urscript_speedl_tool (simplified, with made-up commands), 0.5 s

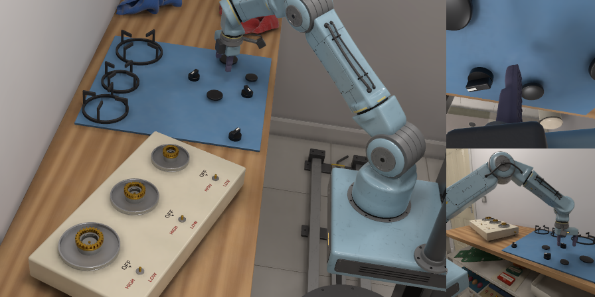R 125 1181 1807, -1 100 0, -37 0 93, 68. Base. Camera 1252, 6 64 77, 100 -9 0

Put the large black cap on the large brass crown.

speedl(in_tool([-0.117, 0.142, 0.035, -0.01, 0.00, -0.04]), a=5)
rq_move(14)
set_base([0.000, 0.000, 0.000])
